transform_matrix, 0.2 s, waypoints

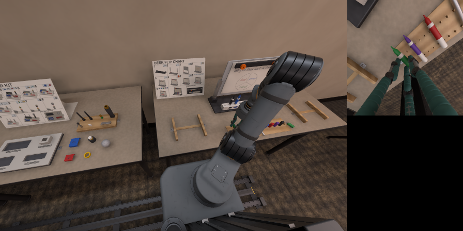R 350 -309 69, 1 1 -100, -1 -100 -1, 26. Base. Camera 13 156 733, 60 -11 -79, -17 -98 0
matrix: 1.000 -0.005 0.011 0.350 -0.005 -1.000 0.006 -0.309 0.011 -0.006 -1.000 0.069; gripper: 0.026
base: 0.000 0.000 0.000

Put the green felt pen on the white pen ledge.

matrix: 0.997 0.004 0.073 0.359 0.003 -1.000 0.016 -0.317 0.073 -0.016 -0.997 0.112; gripper: 0.018
